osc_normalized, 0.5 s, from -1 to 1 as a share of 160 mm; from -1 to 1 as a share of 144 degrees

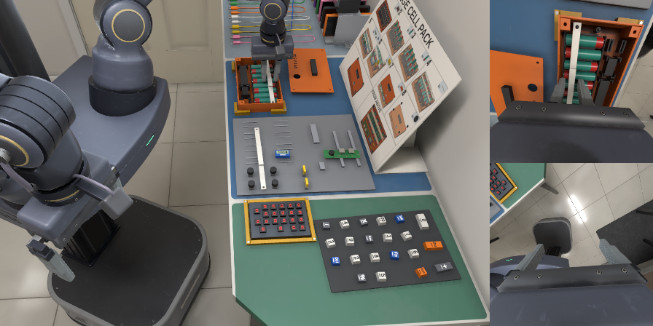R 327 -262 277, 0 0 -100, 0 -100 0, 110. L 330 448 41, 0 -1 -100, -89 -46 0, 24. Base. Camera 629 -432 777, -25 58 -77, 92 40 1

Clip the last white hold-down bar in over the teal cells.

[0.000, 0.000, 0.000, 0.000, 0.000, 0.000, -1.00, 0.153, -0.532, 0.104, 0.000, 0.000, 0.000, 0.56, 0.000, 0.000, 0.000]
